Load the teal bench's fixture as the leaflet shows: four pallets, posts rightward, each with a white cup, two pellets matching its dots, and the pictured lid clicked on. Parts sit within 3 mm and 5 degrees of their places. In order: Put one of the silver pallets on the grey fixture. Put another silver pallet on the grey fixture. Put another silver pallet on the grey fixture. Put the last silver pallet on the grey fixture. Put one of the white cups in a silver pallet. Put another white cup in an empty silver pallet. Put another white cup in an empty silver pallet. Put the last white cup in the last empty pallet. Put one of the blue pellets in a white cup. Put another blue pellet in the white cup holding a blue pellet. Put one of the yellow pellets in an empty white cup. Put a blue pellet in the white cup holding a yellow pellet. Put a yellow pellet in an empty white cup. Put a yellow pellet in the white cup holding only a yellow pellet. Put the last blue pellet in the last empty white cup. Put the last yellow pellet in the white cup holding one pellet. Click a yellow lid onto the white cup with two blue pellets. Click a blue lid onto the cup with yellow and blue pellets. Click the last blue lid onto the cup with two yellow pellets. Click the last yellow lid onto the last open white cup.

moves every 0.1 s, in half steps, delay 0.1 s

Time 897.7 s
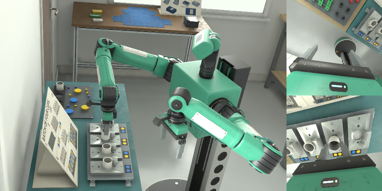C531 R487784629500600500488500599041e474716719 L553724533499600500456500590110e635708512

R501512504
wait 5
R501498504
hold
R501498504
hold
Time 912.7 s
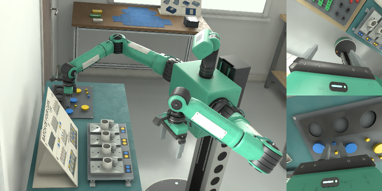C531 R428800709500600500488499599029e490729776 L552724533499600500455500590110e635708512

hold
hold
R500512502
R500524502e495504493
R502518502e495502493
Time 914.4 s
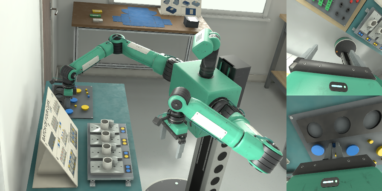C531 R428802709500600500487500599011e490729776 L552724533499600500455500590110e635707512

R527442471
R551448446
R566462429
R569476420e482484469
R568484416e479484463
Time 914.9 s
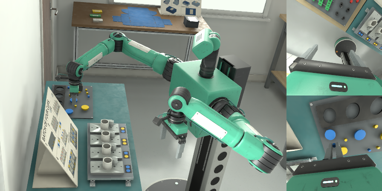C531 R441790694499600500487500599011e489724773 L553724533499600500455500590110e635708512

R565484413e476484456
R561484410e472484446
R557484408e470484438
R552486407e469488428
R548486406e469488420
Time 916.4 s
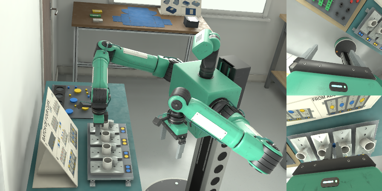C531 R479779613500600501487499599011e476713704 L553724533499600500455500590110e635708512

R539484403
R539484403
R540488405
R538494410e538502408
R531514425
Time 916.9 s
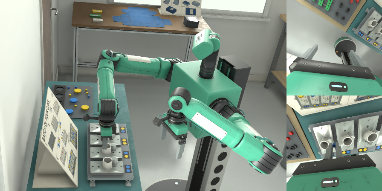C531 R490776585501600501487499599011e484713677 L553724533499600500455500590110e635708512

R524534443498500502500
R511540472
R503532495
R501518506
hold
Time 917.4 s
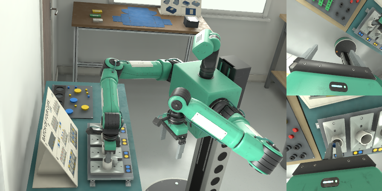C531 R493784577500600500488500599011e487718669 L552724533499600500455500590110e635707512

R500498502
hold
R500498502500500500513
hold
hold
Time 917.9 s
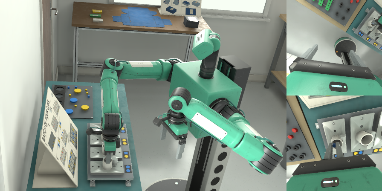C531 R493785577500600500488499599024e488719669 L553724533499600500455500590110e635708512

hold
R503494504
R501474504
R498454511
R491450540
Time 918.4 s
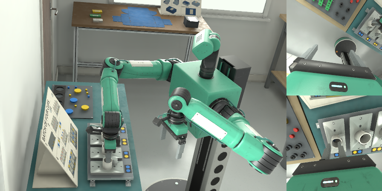C531 R493779578500600500487500599024e487716670 L553724533499600500456500590110e635708512

R485456572500500500505
R478476593
R476496602
R476506604500500498500e470496593
R478508604
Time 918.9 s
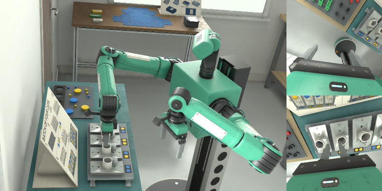C531 R487775602499600500487500599029e479711694 L552724533499600500456500590110e635708512

R478508604
R477510606
R475510606
R476508604e497504596
R476508604e503504595
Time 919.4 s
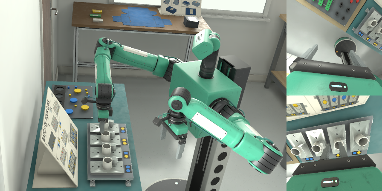C531 R480777630500600499487501599029e475712723 L552724533499600500456500590110e635708512

R476508604e507510596
R476508604e512516599
R476508604e518516596
R476510604e523516593
R476510604e529518592
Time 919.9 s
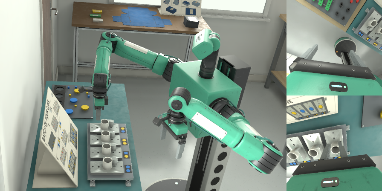C531 R473780659500600499487501599029e480716751 L553724533499600500456500590110e635708512

R478508602e533520590
R478506602e538520587
R476508602e544518585
R476508602
R476508602
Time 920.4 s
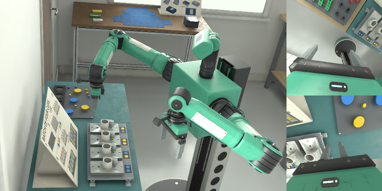C531 R466783687500600499487501599029e491722777 L553724533499600500456500590110e635708512

R476510602
R476508602
R476508602
R476508602
R478508602
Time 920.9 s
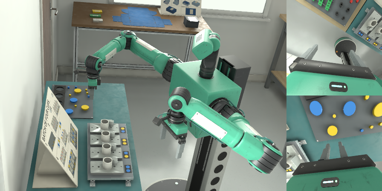C531 R459786716500600499487501599029e507730795 L552724533499600500456500590110e635708512

R477510600
R478518593
R482532579
R487546561
R494550534
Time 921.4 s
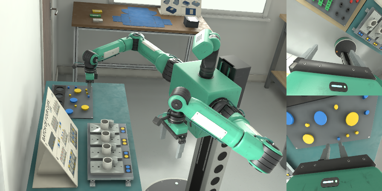C531 R453794739500600499487501599029e519735804 L552724534499600500455500590110e635708512

R500544510
R502524500
R504506499
hold
hold
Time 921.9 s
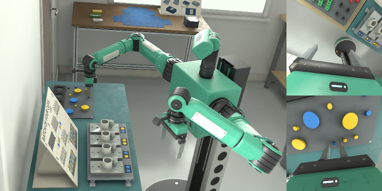C531 R453800741500600500488500599029e520736805 L552724533499600500456500590110e635708512

R502512502
R503522504
R503516504
R502504502
hold
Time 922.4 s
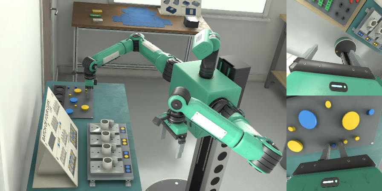C531 R453804741500600500488500599029e520736805 L552724533499600500456500590110e635708512

R502498500500500500471
hold
hold
R502498500
hold
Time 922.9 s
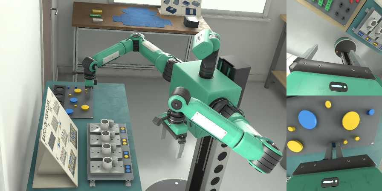C531 R453804741500600500488500599011e520736805 L552724533499600500455500590110e635708512

hold
R502474500
R503448495
R509434472
R516434444e472482481
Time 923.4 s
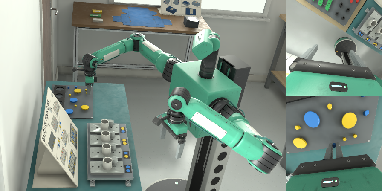C531 R454795738500600500488500599011e519735804 L552724534499600500455500590110e635708512

R520450419e456474469
R525472402e446474459
R526484398e440476452
R528484397e439476446
R528486397e438472440
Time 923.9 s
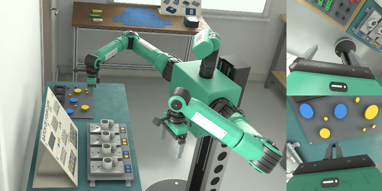C531 R460786712500600501488499599011e505728793 L552724533499600500456500590110e635708512

R528486399e439474434
R528486399e440476428
R528488397e441476421
R526488398e444476417
R526486398e450474414
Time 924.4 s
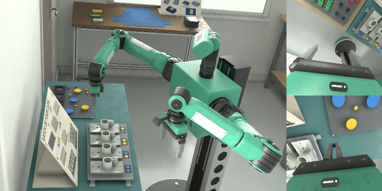C531 R467783684500600501488499599011e489721773 L552724533499600500455500590110e635707512

R526486400e455474409
R528486399
R526486398
R526486398
R526486400e475482397
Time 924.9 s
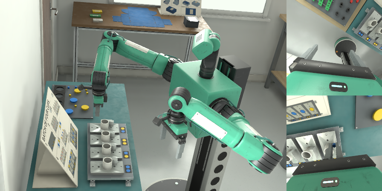C531 R474780655500600500487500599011e478715746 L552724533499600500455500590110e635708512

R526488400e481482396
R526488400e487488395
R526486400e493490394
R526486400
R526486400
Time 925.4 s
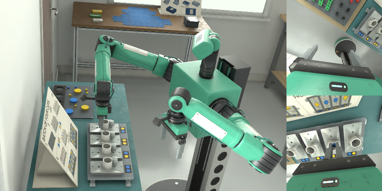C531 R481776626500600500487500599011e475711717 L553724533499600500455500590110e635708512

R527488402
R526486400
R526486400
R525488402e528496399
R523494404498500502500
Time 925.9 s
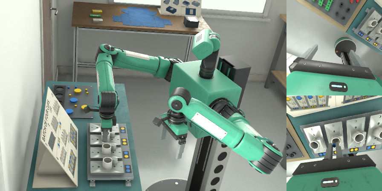C531 R489773597501600501487499599011e480711689 L553724533499600500455500590110e635708512

R522504411
R519530436
R512552463
R502550487
R500536500
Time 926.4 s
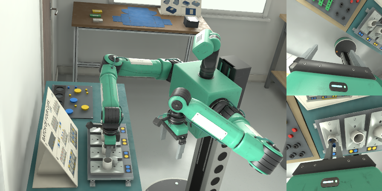C531 R493782581500600500487500599011e486717673 L553724533499600500455500590110e635708512

R501516504
hold
hold
hold
hold
hold
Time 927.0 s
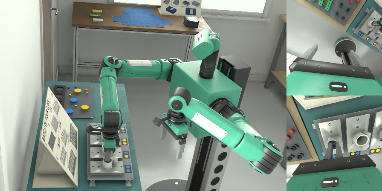C531 R492784581500600500487500599011e486718673 L553724533499600500455500590110e635708512

R501498504
R499498506
hold
hold
hold
R502498502500500500513
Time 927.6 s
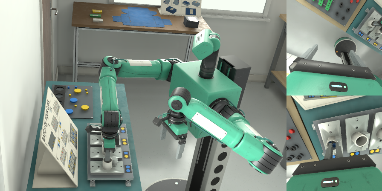C531 R492784581500600500487500599011e485718673 L553724533499600500456500590110e635708512

hold
hold
hold
R501486506
R499464508
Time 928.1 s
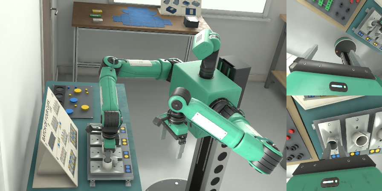C531 R492784581500600500487500599024e485717673 L553724533499600500455500590110e635708512

R489456528
R475464564
R464480590500500500505
R459498601e470492591
R459510601e474498590
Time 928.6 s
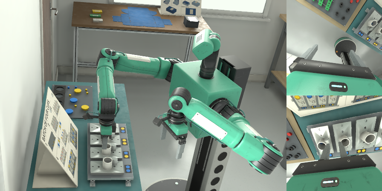C531 R485777599499600500487500599029e479712691 L552724533499600500456500590110e635708512

R461512599e478504589
R461512599
R461512601
R461512601
R459510601
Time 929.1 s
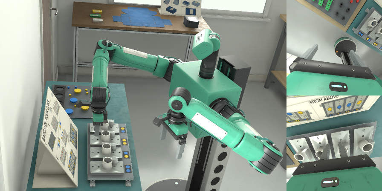C531 R474781626499600500487500599029e475714718 L553724533499600500455500590110e635708512

R459510599e502510589
R461512599e508508588
R461512599e511512585
R461512601e515514585
R459510601
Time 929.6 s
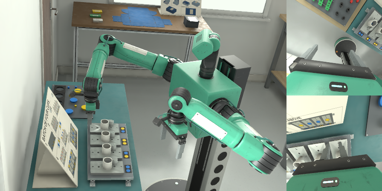C531 R462784653499600500487500599029e477717744 L553724533499600500456500590110e635708512

R459512599
R461512599
R461512599
R461512599e530510566
R461510599
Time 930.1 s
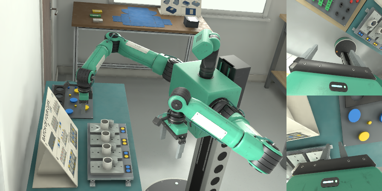C531 R451788681499600500487500599029e485722767 L552724533499600500456500590110e635708512

R461510597
R461512597
R462518592
R467528585
R475536564
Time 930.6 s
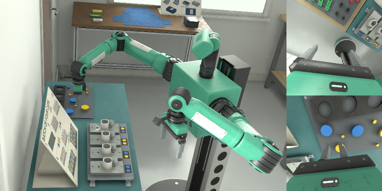C531 R440793707500600500488500599029e494727781 L552724533499600500455500590110e635708512

R488542535e503506504
R498534513e497500496
R500512502500500500500e495506495
R502500500e495506495
Re497498496
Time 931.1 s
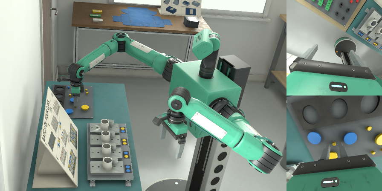C531 R438800711500600500488500599029e495729783 L552724533499600500456500590110e635708512

hold
hold
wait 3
R504498497
hold
hold
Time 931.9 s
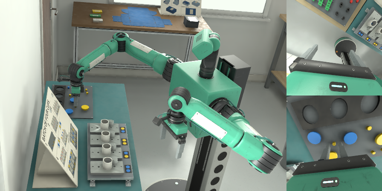C531 R438800711500600500487500599029e495729782 L552724533499600500456500590110e635708512

hold
R502512502
R502522502
R502516502
hold
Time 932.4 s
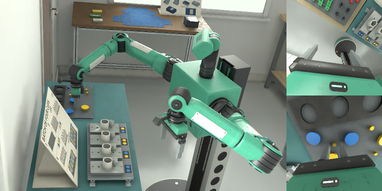C531 R438803711500600500488500599029e495730782 L552724533499600500456500590110e635708512

R502500500
R502498500500500500471
hold
hold
hold
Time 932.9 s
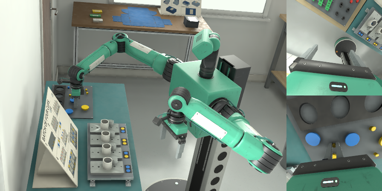C531 R438804711500600500488500599011e495730782 L552724533499600500456500590110e635708512

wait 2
R502476500
R505452495
R517444469
R531446437
R540460418
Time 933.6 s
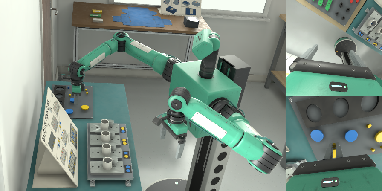C531 R440794706500600500488500599011e493727780 L553724534499600500455500590110e635708512

R544474409e466480449
R546482406e465476443
R546484408
R548484408
R548482408
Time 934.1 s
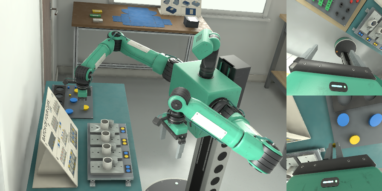C531 R452788681500600500488500599011e484722765 L552724533499600500455500590110e635708512

R546484408e470480426
R546484408
R546482408
R544482409
R544484409
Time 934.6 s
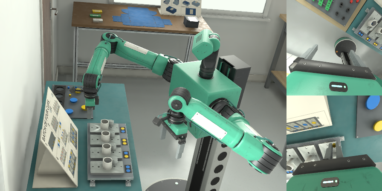C531 R465784654500600500487500599011e477717743 L553724533499600500456500590110e635708512

R546484408e485484409
R546484408e491480406
R546484408
R547484410
R545484411
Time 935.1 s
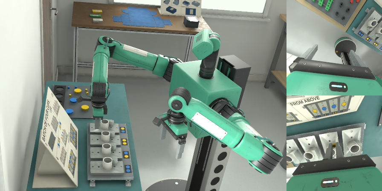C531 R478780628500600501487499599011e475713717 L553724533499600500455500590110e635708512

R543484411
R543490415e514494408
R537508426
R530526442
R517534470
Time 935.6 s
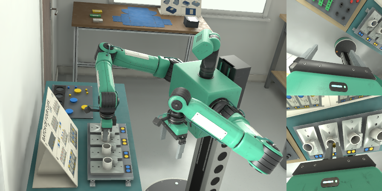C531 R489779604500600501487499599011e478713694 L553724533499600500455500590110e635708512

R505530493
R501516504
hold
hold
hold
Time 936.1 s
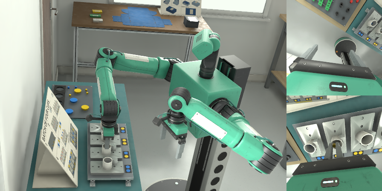C531 R490785602500600500487500599011e478716693 L553724533499600500456500590110e635708512

hold
hold
R501500506
R499498506
R499498504
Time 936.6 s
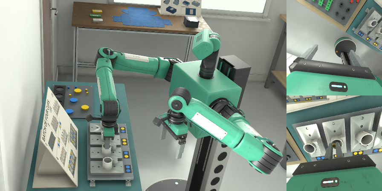C531 R490785602500600500487500599011e478716693 L553724533499600500455500590110e635708512

hold
hold
R503498504500502500513
hold
R500498502
hold
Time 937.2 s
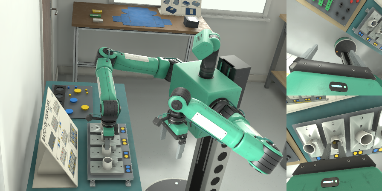C531 R490785602500600500488500599024e478716693 L553724533499600500455500590110e635708512

R499486506
R497466515
R485460539500500500505
R471472572
R459488597e486492592
